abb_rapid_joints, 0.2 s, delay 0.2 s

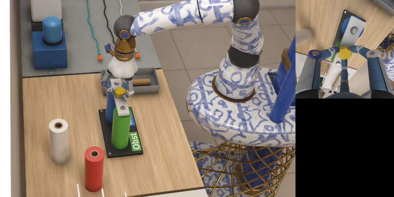R joints -61 32 -61 103 31 64 169, 486 114 209, 0 1 -100, -100 0 0, 33, tips 0 -26 146, 23 11 146, -20 10 146. Torso joints 457. Base. Camera 597 1152 1212, -14 -70 -70, -99 9 11
MoveAbsJ [-60.5,32.0,-61.1,102.7,31.5,64.1,168.9], vmax, fine, tool0;
g_MoveTo 32.8;
Set_thumb [0.0,-25.6,146.3];
Set_index [23.0,11.4,146.4];
Set_middle [-19.5,9.9,145.6];
Set_torso [456.8];
Set_base [0.0,0.0,0.0];

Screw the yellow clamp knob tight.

MoveAbsJ [-55.5,28.2,-52.7,102.7,25.5,61.7,133.1], vmax, fine, tool0;
g_MoveTo 39.7;
Set_thumb [0.0,-28.9,146.2];
Set_index [25.3,12.9,145.9];
Set_middle [-22.1,11.4,145.5];
Set_base [-0.1,-0.1,0.0];
